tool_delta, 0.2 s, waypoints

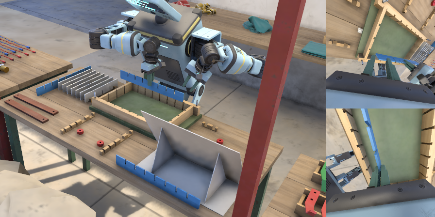R -21 829 1644, 0 100 0, -58 0 -81, 4. L 159 752 1474, -35 90 25, -83 -43 35, 30. Base. Camera 960, 3 51 86, 100 -5 0

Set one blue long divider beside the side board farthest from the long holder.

R514498516500500500496 L500500500 B500500500
